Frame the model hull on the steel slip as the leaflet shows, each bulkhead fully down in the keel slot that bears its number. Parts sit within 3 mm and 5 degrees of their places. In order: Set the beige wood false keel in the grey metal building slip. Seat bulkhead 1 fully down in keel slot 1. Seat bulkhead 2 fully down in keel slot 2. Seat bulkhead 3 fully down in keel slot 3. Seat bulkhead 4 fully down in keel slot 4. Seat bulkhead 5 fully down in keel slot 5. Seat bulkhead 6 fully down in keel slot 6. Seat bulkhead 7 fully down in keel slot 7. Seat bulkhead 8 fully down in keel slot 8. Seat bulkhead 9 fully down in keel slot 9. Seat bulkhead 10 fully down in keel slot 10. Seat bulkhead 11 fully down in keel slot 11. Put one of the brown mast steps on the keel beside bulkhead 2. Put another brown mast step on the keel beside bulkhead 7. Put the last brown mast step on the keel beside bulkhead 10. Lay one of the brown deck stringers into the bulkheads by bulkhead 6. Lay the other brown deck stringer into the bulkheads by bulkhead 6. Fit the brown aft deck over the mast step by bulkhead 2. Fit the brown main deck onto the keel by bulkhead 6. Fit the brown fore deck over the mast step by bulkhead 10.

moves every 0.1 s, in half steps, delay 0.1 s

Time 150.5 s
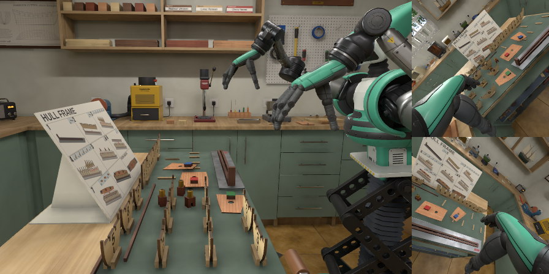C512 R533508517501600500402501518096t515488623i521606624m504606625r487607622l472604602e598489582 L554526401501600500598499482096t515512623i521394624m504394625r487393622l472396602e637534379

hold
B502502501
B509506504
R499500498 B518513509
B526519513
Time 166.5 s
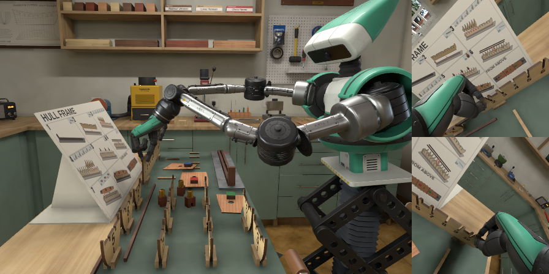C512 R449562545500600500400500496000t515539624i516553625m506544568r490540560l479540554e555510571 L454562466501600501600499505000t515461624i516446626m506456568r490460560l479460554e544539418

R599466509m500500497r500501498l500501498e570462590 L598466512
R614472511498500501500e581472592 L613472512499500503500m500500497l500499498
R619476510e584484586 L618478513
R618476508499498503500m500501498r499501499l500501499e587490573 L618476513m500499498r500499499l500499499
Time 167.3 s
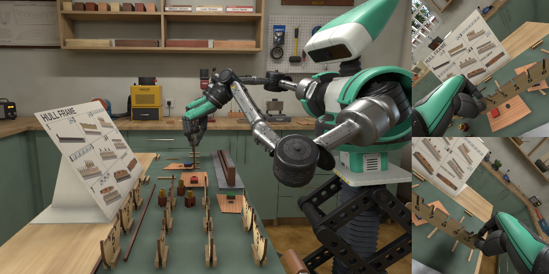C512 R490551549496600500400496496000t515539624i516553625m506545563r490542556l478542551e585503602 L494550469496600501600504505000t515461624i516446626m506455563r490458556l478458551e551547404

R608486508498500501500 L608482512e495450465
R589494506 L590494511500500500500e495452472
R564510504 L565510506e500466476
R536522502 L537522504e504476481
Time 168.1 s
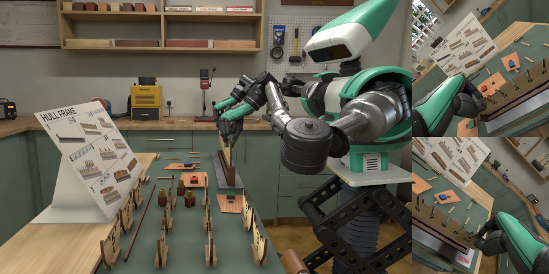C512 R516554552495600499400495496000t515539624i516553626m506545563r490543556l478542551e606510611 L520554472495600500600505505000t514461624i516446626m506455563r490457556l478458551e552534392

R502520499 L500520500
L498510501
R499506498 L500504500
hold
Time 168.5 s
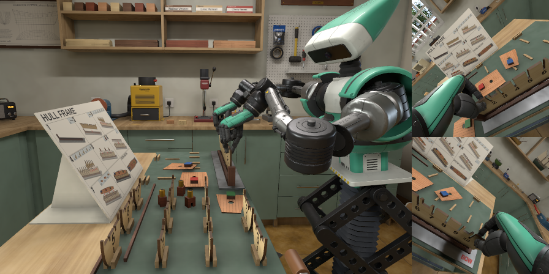C512 R516558552495600499400495496000t515539624i516553626m506545563r490543556l478542551e606511612 L520557472495600500600505505000t514461624i516446626m506455563r490457556l478458551e553535391

R499500498
hold
hold
R501502497 L502500499
R499504496501498502500 L502504499
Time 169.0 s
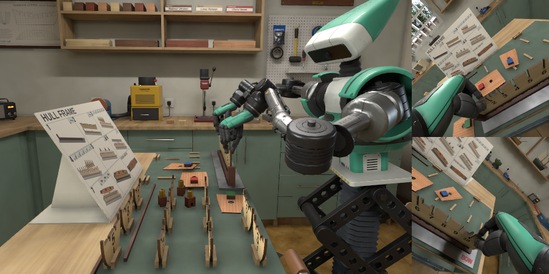C512 R516558552495600499400495496000t515539624i516553626m506545563r490543556l478542551e606511612 L520557472495600500600505505000t514461624i516446626m506455563r490457556l478458551e553535391

R500508493499498503500 L502506496499500503500t504486495
R500510490 L503508493
R500512490 L502510492499500503500
R500512490 L502510492
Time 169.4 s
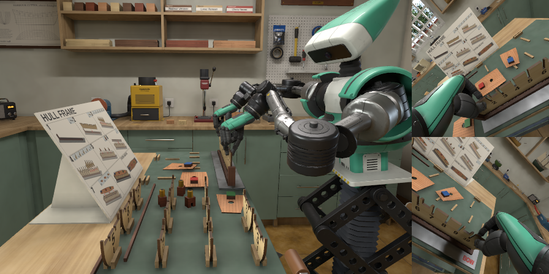C512 R516560551494600499400494495000t515539624i516553626m506545563r490543556l478542551e606511612 L520559471494600500600506505000t515461624i516446626m506455563r490457556l478458551e554535390

R500512493 L501512494
R499514496 L502514499
R499516498 L501516502
R499518498 L501516502
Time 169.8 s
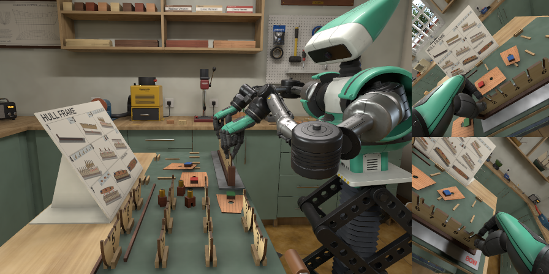C512 R516563550494600499400494495000t515539624i516553625m506545563r490543556l478542551e605512611 L520562470493600500600507505000t515461624i516446626m506455563r490457556l478458551e556537388

R499516498 L500514500
R499512498 L500512500
hold
hold
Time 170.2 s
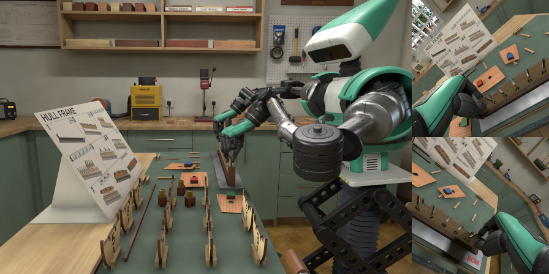C512 R516565550494600499400494495000t515539624i516553625m506545563r490543556l478542551e605512611 L520564470493600500600507505000t515461624i516446626m506455563r490457556l478458551e556538388

hold
hold
Rt503513495
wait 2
Rt501507498i501493497 Lt501493498i501508498
Rt499500500i500500501 Lt501500500i500501500
Rt500499500i500501500 Lt500501500i500499500
R500502500t500498500i500501499 Lt500502500i500499499
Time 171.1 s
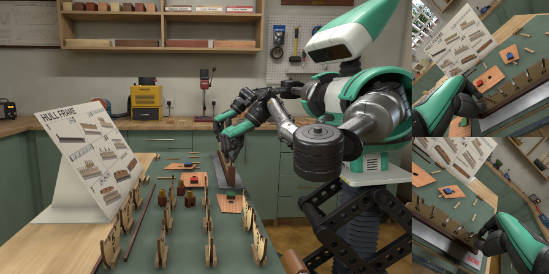C512 R516565550494600499400494495000t514538624i516554626m506545562r490543556l478542551e605512611 L521564470493600500600507505000t515461624i516445626m506455563r490457556l478458551e556538388

Rt501498500i500503500 Lt500502500i500498499
Rt501498500i499507501 Lt501502500i500497500
Rt501497500i499508499 Lt500505500i499494500m500501504r500502504l501502502
Ri499507498 Lt500504500l500501503
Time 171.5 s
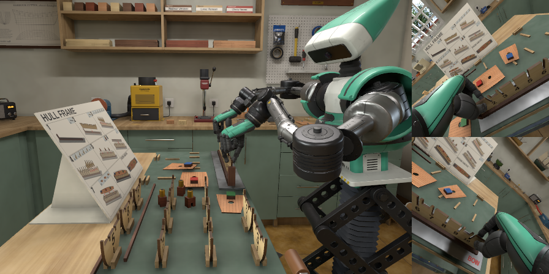C512 R516565550494600499400494495000t515535624i516554626m506545562r490543556l478542551e605512611 L520564470493600500600507505000t515464625i516443626m506455563r490457556l478458551e556538388

Rt500499500i499505498m500500502r500499502l500500502 Lt500502500m500502505r500502507l501502506
Ri500503500m500499507r500498506l501498505 Li500499500m500500506l500501504
R500494500m500499505r500499504l500499503 L500494500m500500505r500500504
R500484500m500499507r500498506l501498505 L500484500m500499505r500500502l500500502
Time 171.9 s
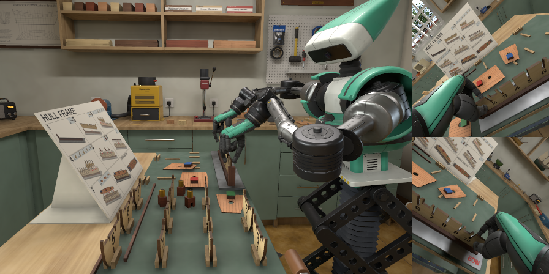C512 R516565550494600499400494495005t515533624i516562625m506544567r490542560l478540555e605512611 L520564470493600500600507505005t515468624i516439625m506457570r490460563l478460557e556538388

R499470506m500500505 L498472494m500500502r500500502
R495454518500498500500m500500505 L496460481m500500502
R489446537500496500500r500500502l500500502 L491462455r500500501l501500501
R483450560501494497500 L483472427501498497500
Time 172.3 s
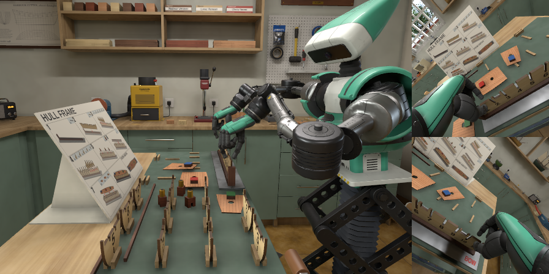C512 R515560551494600499400494495005t515533624i516561625m506543573r490540564l479539558e606512612 L520560468493600500600507505005t515468624i516439625m507457574r490459565l478460558e556536387

R478460581501492497500 L478488406
R473468594502492496500r500500501 L475500393501500497500e584470415
R472474600502492496500 L474508389501502497500e595464419
R471478603502492496500 L472510386501500497500
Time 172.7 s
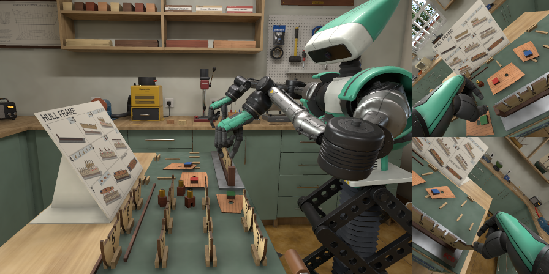C512 R510551568496600499401496489005t515533624i516561625m506543574r490540566l478539560e611512612 L515557449495600500600505505005t515468624i516439625m507457574r490459566l479460559e573529369

R471480603501490497500 L473512387501500497500
R470482604501490497500 L473512387501500497500
R472480600502490496500 L473510387501500497500
R473482591502492496500 L475512386501500497500
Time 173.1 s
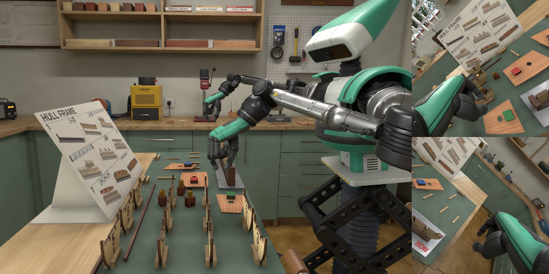C512 R505547586498600499401498483005t515533624i516561625m506543574r490540566l478539560e611512612 L511559429497600500600503505005t515468624i516439625m507457574r490459566l479460559e587524362

R478484574501494497500 L475512386501500497500
R485490552502496499500 L474512389
R493494529e492488498 L476514399e528482495
L482518418499500498500e524488496
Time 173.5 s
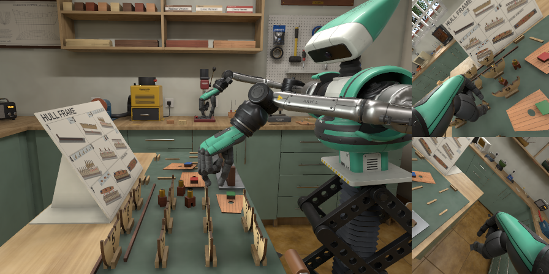C512 R501545601501600499402501479005t515533624i516561625m506543574r490540566l478539560e606511612 L505562407499600500600500504005t515468624i516439625m507457574r490459566l479460559e600517358

R499496503 L487520443
L493516469
L498514487
hold
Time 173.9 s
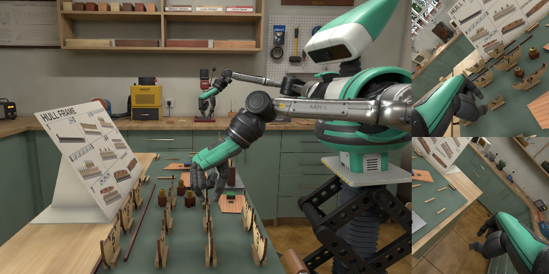C512 R500544603501600500402501479005t515533624i516561625m506543574r490540566l478539560e606509611 L502566394500600500600500504005t515468624i516439625m507457574r490459566l479460559e603515357

R500500500
hold
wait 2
L499502503
L501506504502500499500
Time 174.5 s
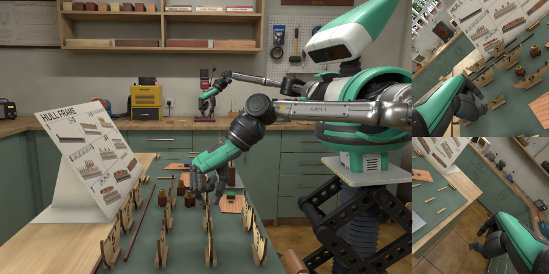C512 R500544603501600500402501479005t515533624i516561625m506543574r490540566l478539560e606509611 L502566394500600500600500504005t515468624i516439625m507457574r490459566l479460559e603515357

L500514507
L502518506
L501522504
L501522502
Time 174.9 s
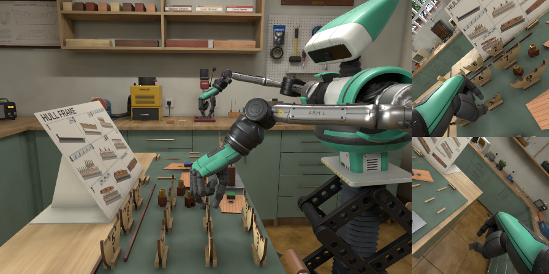C512 R500544603501600500402501479005t515533624i516561625m506543574r490540566l478539560e606509611 L502570395501600501600499504005t515468624i516439625m507457574r490459566l479460559e603516357

L500520500
L500514500
L500508500
L500502500
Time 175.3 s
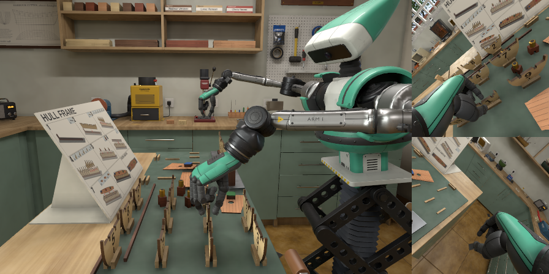C512 R500544603501600500402501479005t515533624i516561625m506543574r490540566l478539560e606509611 L502573395501600501600499504005t515468624i516439625m507457574r490459566l479460559e603516357

hold
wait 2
Lt500497500i500503500
Lt500495500i500505500
Lt500495500i500505500
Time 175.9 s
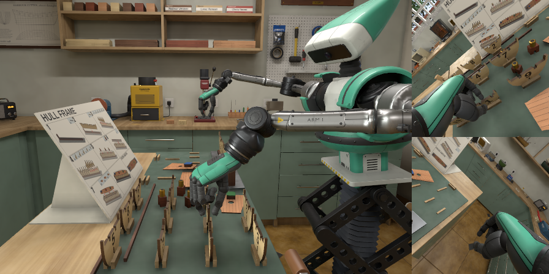C512 R500544603501600500402501479005t515533624i516561625m506543574r490540566l478539560e606509611 L502573395501600501600499504003t515466625i516440626m507457574r490459566l479460559e602516357

Lt500495500i501506500
Lt500495500i501506500
Lt500498500i500503500
Lt501495498i501506498m500500499
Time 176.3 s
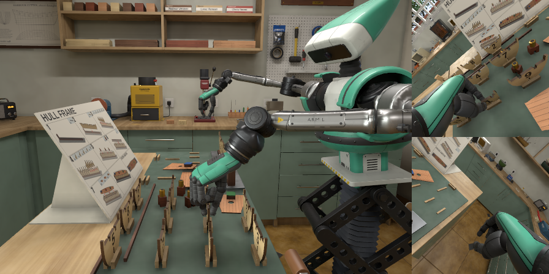C512 R500544603501600500402501479005t515533624i516561625m506543574r490540566l478539560e606509611 L502573396501600501600499504000t515462625i516445627m507457574r490459566l479460559e602516357

Lt501490496i502511495m500500497r500500497l500500498
Lt501485494i502512494
L500496500i502511495m500500497r500500497l501500497
L501488502t501487495m500500497r500500497
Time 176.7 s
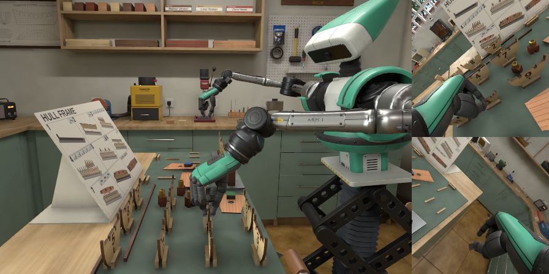C512 R500544603501600500402501479005t515533624i516561625m506543574r490540566l478539560e606509611 L502573395501600501600499504000t515460624i516446626m507457571r490460563l479460557e602516357

L501474502500502500500i502513495m500500497l501499498
L502464506500504500500t502489496m500500497r500500497l500500498
L505460518500512500500
L507460531501520502500m500500497r500499497l500500498
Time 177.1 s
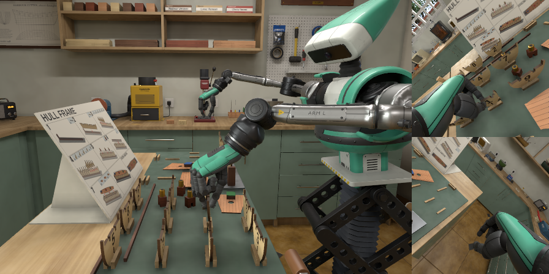C512 R500544603501600500402501479005t515533624i516561625m506543574r490540566l478539560e606509611 L503567397501600500600499501000t515460624i516446626m507456567r490460560l479460554e603516357

L510466546501528502500
L514474556501534502500m500500497r500499498l500499498
L514480563500538500500
L514482563501540502500
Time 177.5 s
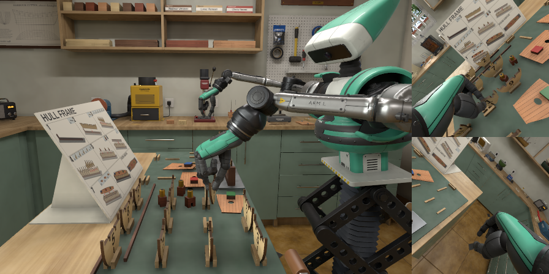C512 R500544603501600500402501479005t515533624i516561625m506543574r490540566l478539560e606509611 L505562406500600501598500482000t515460624i516446626m507456565r490459557l478459552e603515357

L514482566501540502500m500499498r500499499l500499499
L514482563501540502500
L514482563503540501500
L514482563503540501500
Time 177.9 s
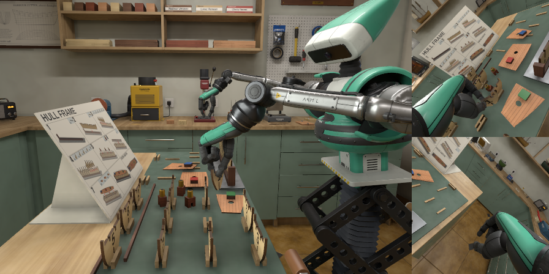C512 R500544603501600500402501479005t515533624i516561625m506543574r490540566l478539560e606509611 L508558420499600502588502453000t515460624i516446626m507455563r490458556l478458551e598518358

L514482563503540501500
L514482563501540502500
L513482561503538501500
L512482562503538501500e457514515
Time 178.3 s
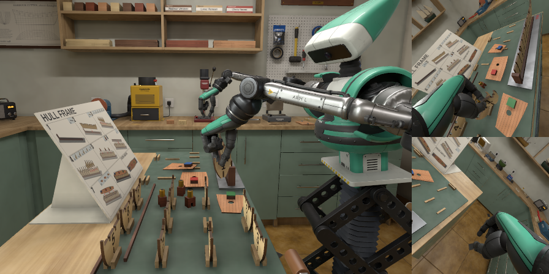C512 R500544603501600500402501479005t515533624i516561625m506543574r490540566l478539560e606509611 L511554433499600503572503431000t515460624i516446626m507455562r490458556l478458551e591521360

L512482562502540499500
L513482564502540499500
L514482563503540501500
L513482564503540501500
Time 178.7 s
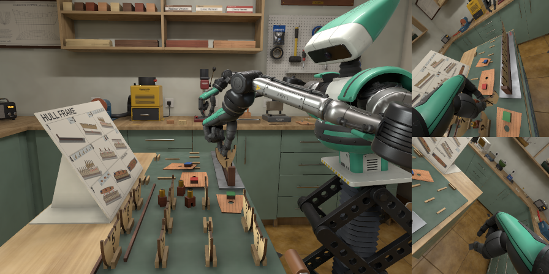C512 R500544603501600500402501479005t515533624i516561625m506543574r490540566l478539560e606509611 L513551444500600504554503416000t515460624i516446626m507455562r490458556l478458551e584524363

L513482564503540501500
L513482564502538499500
L511484561503538501500
L510488556503534501500
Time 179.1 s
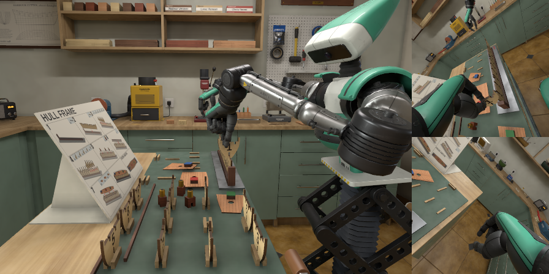C512 R500544603501600500402501479005t515533624i516561625m506543574r490540566l478539560e606509611 L516547458501600506525505403000t515460624i516446626m507455562r490458556l478458551e570528371

L509496545502528499500
L507504531500520500500
L504508517
L502510506
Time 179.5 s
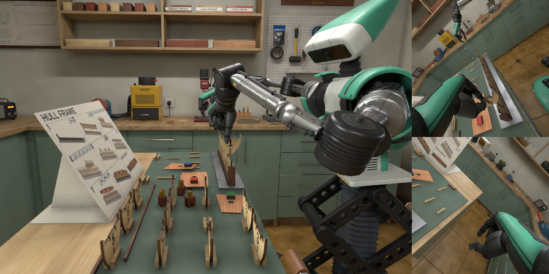C512 R500544603501600500402501479005t515533624i516561625m506543574r490540566l478539560e606509611 L517547464502600506511506401000t515460624i516446626m507455562r490458556l478458551e565530376

hold
hold
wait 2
L500500500500502500500
hold
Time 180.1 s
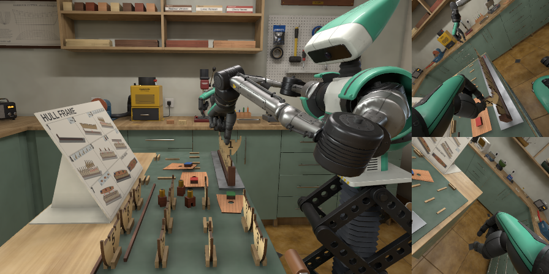C512 R500544603501600500402501479005t515533624i516561625m506543574r490540566l478539560e606509611 L517548465502600506511506401000t515460624i516446626m507455562r490458556l478458551e565531376

hold
L502502499
L503506501499500503500
L503510501499502503500
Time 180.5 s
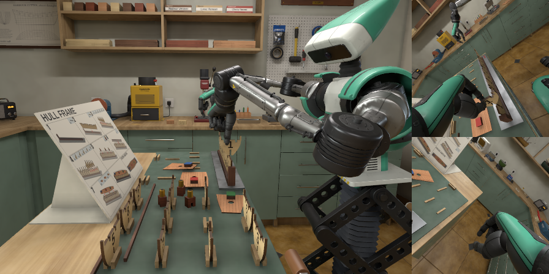C512 R500544603501600500402501479005t515533624i516561625m506543574r490540566l478539560e606509611 L517548465502600506510506401000t515460624i516446626m507455562r490458556l478458551e565531376

L504514502501504504500
L501520502499502503500
L500524500
L500522500
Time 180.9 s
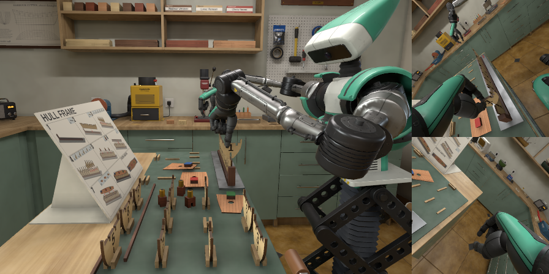C512 R500544603501600500402501479005t515533624i516561625m506543574r490540566l478539560e606509611 L518551465500600506508506401000t515460624i516446626m507455562r490458556l478458551e565532376

L500518500
L500514500
L502512499e505496497
L502512499
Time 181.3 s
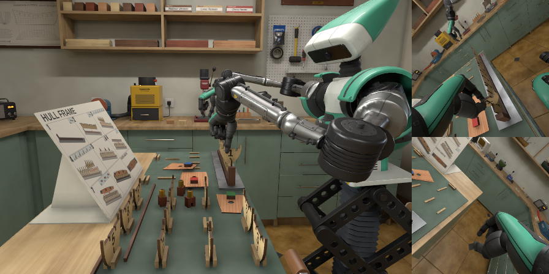C512 R500544603501600500402501479005t515533624i516561625m506543574r490540566l478539560e606509611 L518555465500600506509506401000t515460624i516446626m507455562r490458556l478458551e566533375

L500514500
L500520500
L500522500
L502524499
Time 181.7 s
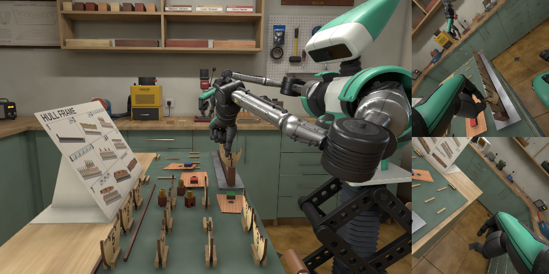C512 R500544603501600500402501479005t515533624i516561625m506543574r490540566l478539560e606509611 L518559465500600506509506401000t515460624i516446626m507455562r490458556l478458551e567533375

L502524499
L500518500
L500512500
hold
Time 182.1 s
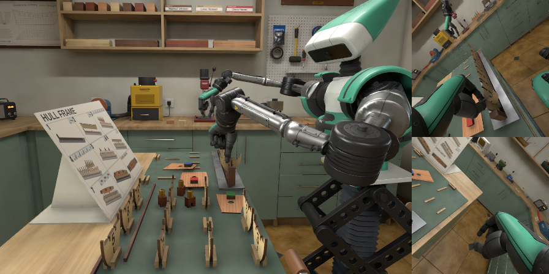C512 R500544603501600500402501479005t515533624i516561625m506543574r490540566l478539560e606509611 L518563465500600506509506401000t515460624i516445626m507455562r490458556l478458551e568535374

hold
hold
Lt503490497i503514495r499499499
hold
hold
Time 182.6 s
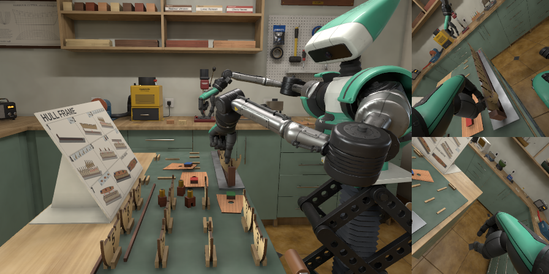C512 R500544603501600500402500479005t515533624i516561625m506543574r490540566l478539560e606509611 L518563465500600506509506401000t515460624i516446626m507455562r490457556l478458551e568535374

Lt501495498i500507497
Lt499500500i499500500
Lt499501500i499499500
Li499498500
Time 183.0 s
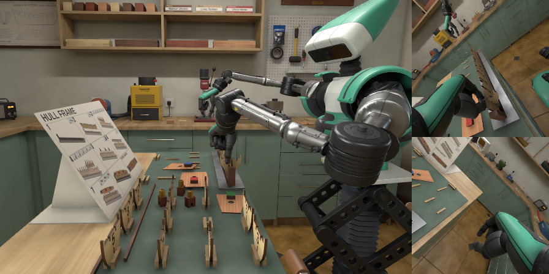C512 R500544603501600500402501479005t515533624i516561625m506543574r490540566l478539560e606509611 L518563465500600506509506401000t516461624i517445626m507455562r489457556l478458551e568535374

Lt500502500i499498500
Lt500503500i500497500
Lt500504500i500496500
Lm500500502r501502503l500501501
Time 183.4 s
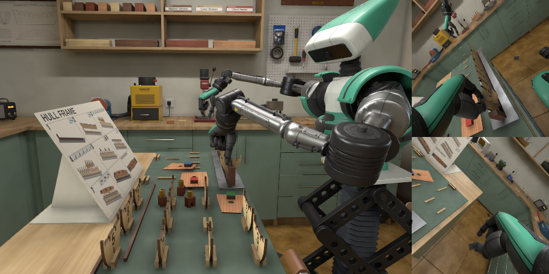C512 R500544603501600500402501479005t515533624i516561625m506543574r490540566l478539560e606509611 L518563465500600506509506401000t515464624i516442626m507455562r489457556l478458551e568535374

Li499498500m500501507r501503504l501502505
Lt500501500m500501505r500500505l501501504
L500494500m500501507r500501503l501502504
L500484500m500500505r500500502l500501504
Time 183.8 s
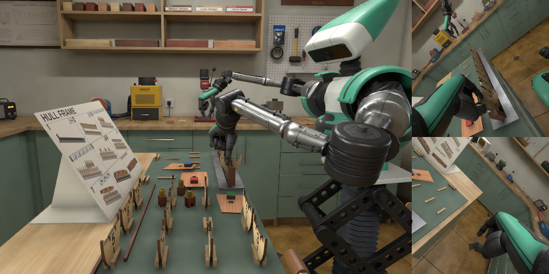C512 R500544603501600500402501479005t515533624i516561625m506543574r490540566l478539560e606509611 L518563465500600506509506401004t515466624i516439626m507456568r490459560l479460555e568535374

L498468497500498500500m499500505r500500502l500501504
L490454492500492500500r500500502l500500502
L479454483500484500500r500500502l501500501
L466466475500474500500r500500502
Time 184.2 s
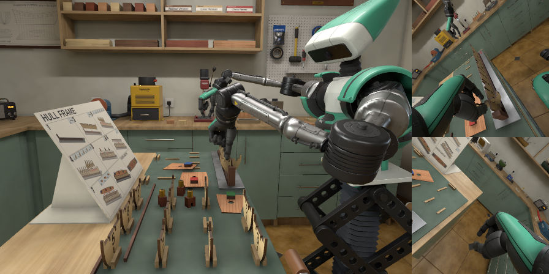C512 R500544603501600500402501479005t515533624i516561625m506543574r490540566l478539560e606509611 L516557464499600506512506401004t515467624i516439626m506457574r490459563l478461559e567532374

L454482466497466499500r500500502
L447494462497462499500
L445504460497460499500r500500501
L443508459500460500500
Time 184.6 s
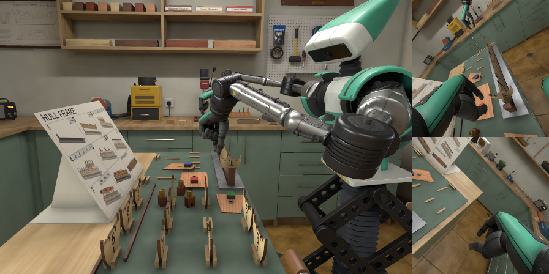C512 R500544603501600500402500479005t515533624i516561625m506543574r490540566l478539560e606509611 L507554457499600504534504406004t515467624i516439626m506457574r490459565l479461559e568531373

L444508461500460500500
L445510460498460501500
L445510460497458499500e499490498
L443508459497458499500
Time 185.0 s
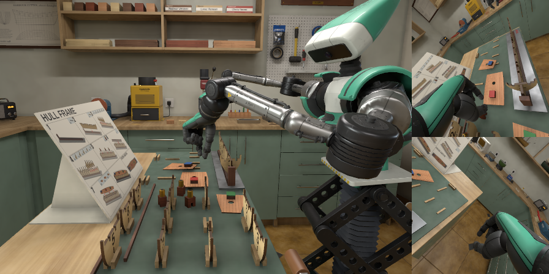C512 R500544603501600500402501479005t515533624i516561625m506543574r490540566l478539560e606509611 L497555451498600504556504417004t515467624i516439626m506457574r490459566l479461559e569530373

L443506459500458500500
L444508461500460500500
L444508461498460501500
L444508461497460499500
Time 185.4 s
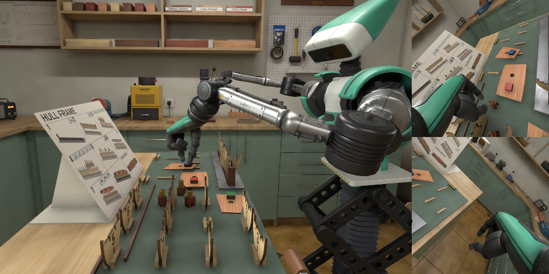C512 R500544603501600500402501479005t515533624i516561625m506543574r490540566l478539560e606509611 L484557442499600502580502439004t515467624i516439626m506457574r490459566l479461559e567529374

L445510460497460499500
L445510460499460498500
L444510458499458498500
L443508459500458500500
